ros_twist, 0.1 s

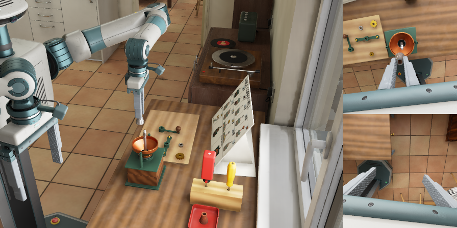R 449 -358 460, 0 0 -100, 0 -100 0, 128. L 438 205 302, -1 0 -100, 17 -99 0, 19. Base. Camera 987 -892 1080, -30 79 -54, 93 36 1

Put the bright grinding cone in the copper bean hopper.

right_twist: {linear: {x: 0.000, y: 0.000, z: 0.000}, angular: {x: 0.00, y: 0.00, z: 0.00}}
right_gripper: {position: 0.128}
left_twist: {linear: {x: -0.001, y: -0.006, z: -0.014}, angular: {x: 0.00, y: 0.00, z: 0.00}}
left_gripper: {position: 0.009}
cmd_vel: {linear: {x: 0.000, y: 0.000}, angular: {z: 0.00}}
